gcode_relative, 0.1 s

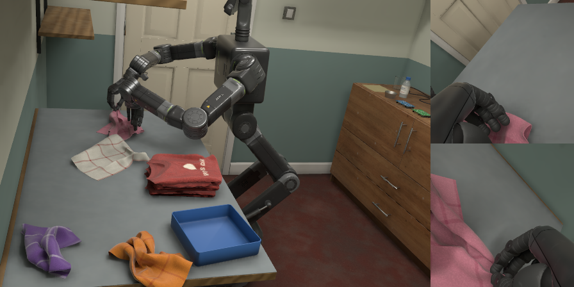R 531 -77 43, 0 1 -100, 94 34 0, 0, tips 19 48 121, 24 58 125, 6 51 125, -13 50 122, -27 53 109. L 452 96 31, 0 -1 -100, 31 95 -1, 31, tips 15 -23 125, 21 -69 125, 4 -70 126, -12 -71 121, -27 -73 109. Base. Camera 636 1921 784, -26 -88 -40, -96 23 13

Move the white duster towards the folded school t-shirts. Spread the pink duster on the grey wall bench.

T1 G91 G1 X-1.3 Y0.9 Z-0.1
T2 G91 G1 X0.4 Y0.0 Z-3.1 A0.0 B0.0 C0.0 S31.1
